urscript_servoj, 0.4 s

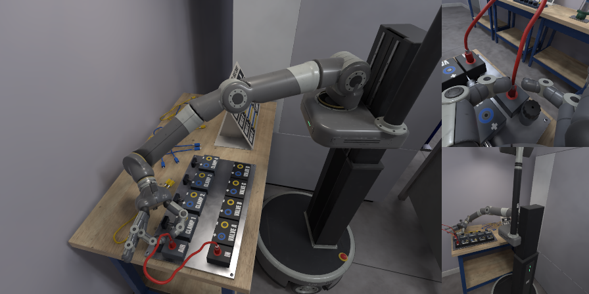R joints -13 89 18 36 16 102 -68, 617 456 89, -50 79 -35, 83 55 5, 14, tips 0 -18 156, 30 119 162, 0 19 159, -30 121 160. Torso joints 868. Base. Camera 430 793 747, 6 -76 -65, -100 -6 -2
servoj([-0.2279, 1.5618, 0.3167, 0.6221, 0.2764, 1.7747, -1.1880])
rq_move(232)
set_thumb([0.000, -0.018, 0.156])
set_index([0.030, 0.119, 0.162])
set_middle([0.000, 0.019, 0.159])
set_ring([-0.030, 0.121, 0.160])
set_torso([0.868])
set_base([0.000, 0.000, 0.0000])

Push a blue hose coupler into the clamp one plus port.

servoj([-0.2274, 1.5689, 0.3151, 0.6242, 0.2736, 1.7694, -1.1922])
rq_move(218)
set_thumb([0.000, -0.024, 0.158])
set_index([0.030, 0.124, 0.157])
set_middle([0.000, 0.021, 0.160])
set_ring([-0.030, 0.125, 0.157])
set_base([0.000, 0.000, -0.0005])
